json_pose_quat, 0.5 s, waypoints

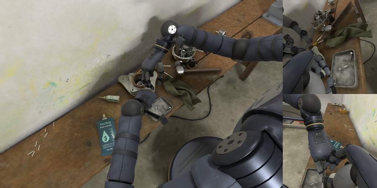R 449 82 134, -49 21 -85, 28 96 7, 18, tips 15 30 124, 24 64 126, 6 64 125, -10 40 66, -22 39 60. L 413 143 53, 4 -7 -100, -42 90 -9, 0, tips 17 -36 105, 19 -56 107, 6 -43 73, -10 -40 65, -21 -39 59. Base. Camera 137 405 783, 41 -33 -85, -66 -75 -3
{"right": {"position": [0.449, 0.082, 0.134], "rotation": [0.264, -0.128, -0.953, -0.072], "gripper": 0.018, "thumb": [0.015, 0.030, 0.124], "index": [0.024, 0.064, 0.126], "middle": [0.006, 0.064, 0.125], "ring": [-0.010, 0.040, 0.066], "little": [-0.022, 0.039, 0.060]}, "left": {"position": [0.413, 0.143, 0.053], "rotation": [0.013, -0.217, 0.975, -0.041], "gripper": 0.000, "thumb": [0.017, -0.036, 0.105], "index": [0.019, -0.056, 0.107], "middle": [0.006, -0.043, 0.073], "ring": [-0.010, -0.040, 0.065], "little": [-0.021, -0.039, 0.059]}, "base": [0.000, 0.000, 0.000]}

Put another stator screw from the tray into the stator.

{"right": {"position": [0.464, 0.072, 0.158], "rotation": [0.391, -0.210, -0.891, -0.093], "index": [0.023, 0.064, 0.126], "ring": [-0.010, 0.040, 0.067], "little": [-0.021, 0.039, 0.060]}, "left": {"position": [0.413, 0.104, 0.027], "rotation": [0.005, -0.197, 0.980, -0.003], "thumb": [0.017, -0.036, 0.106], "index": [0.019, -0.057, 0.108], "middle": [0.006, -0.043, 0.075], "ring": [-0.010, -0.040, 0.066], "little": [-0.021, -0.039, 0.060]}}
